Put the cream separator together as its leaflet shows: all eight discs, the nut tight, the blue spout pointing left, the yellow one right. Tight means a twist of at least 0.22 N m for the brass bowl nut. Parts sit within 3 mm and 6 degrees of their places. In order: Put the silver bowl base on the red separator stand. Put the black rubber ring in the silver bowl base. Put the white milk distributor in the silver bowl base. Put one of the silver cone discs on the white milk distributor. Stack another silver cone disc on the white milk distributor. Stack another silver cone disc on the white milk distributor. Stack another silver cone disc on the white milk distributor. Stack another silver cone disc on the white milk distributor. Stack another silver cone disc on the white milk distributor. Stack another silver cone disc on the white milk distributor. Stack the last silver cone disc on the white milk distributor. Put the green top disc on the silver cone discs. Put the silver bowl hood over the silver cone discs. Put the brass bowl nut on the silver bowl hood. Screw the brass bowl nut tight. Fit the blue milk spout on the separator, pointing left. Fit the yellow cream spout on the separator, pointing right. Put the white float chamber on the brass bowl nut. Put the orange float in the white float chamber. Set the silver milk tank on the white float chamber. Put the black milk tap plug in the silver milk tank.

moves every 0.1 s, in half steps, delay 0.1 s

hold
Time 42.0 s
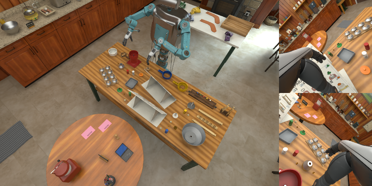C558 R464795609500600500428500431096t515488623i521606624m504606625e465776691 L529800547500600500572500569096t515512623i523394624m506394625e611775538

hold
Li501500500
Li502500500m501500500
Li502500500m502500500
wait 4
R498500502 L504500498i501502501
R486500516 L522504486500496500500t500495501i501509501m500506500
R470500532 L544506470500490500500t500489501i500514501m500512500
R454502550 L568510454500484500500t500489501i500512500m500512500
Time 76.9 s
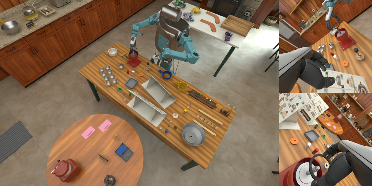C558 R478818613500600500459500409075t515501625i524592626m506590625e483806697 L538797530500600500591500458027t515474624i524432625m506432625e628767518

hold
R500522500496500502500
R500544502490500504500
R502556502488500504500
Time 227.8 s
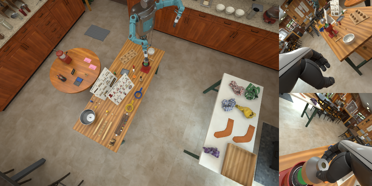C572 R514865499500600500509500400032t515524624i523571625m506572625e465843573 L629857642500600500539500592027t515474624i524432625m506432625e637827732

R500556502
R500558500
R500558500
R500556502
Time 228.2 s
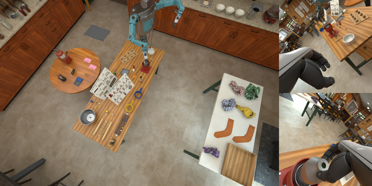C572 R514877499500600500509500400032t515524624i523571625m506572625e463847574 L629857642500600500538500592027t515474624i524432625m506432625e637827732

R500550502
R500540500t501509498i500496499m500496499
R500522500t500503500i500499500m500499500
Rt500499500i500501500m500501500
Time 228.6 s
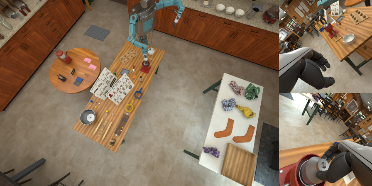C572 R514887499500600500509500400032t515524624i524571625m506572625e462852575 L629857642500600500538500592027t515474624i524432625m506432625e637827732

Rt500499500i500501500m500501500
R500500500t500498500i500502500m500502500
Rt500498500i500503500m500502500
Rt500493500i500506500m500506500
Ri500504500m500504500
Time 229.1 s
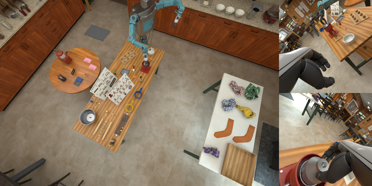C572 R514887499500600500509500400037t515521625i524574625m506574625e462853575 L629857642500600500538500592027t515474624i524432625m506432625e637827732

Ri500503500
hold
hold
hold
R500472500500504500500
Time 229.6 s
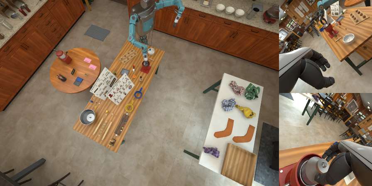C572 R514887499500600500509500400048t515515625i524578625m506578625e462853575 L629857642500600500539500592027t515474624i524432625m506432625e637827732

R498446501500506500500
R481438503500508500500
R459446508502510500500
R429460511502512500500
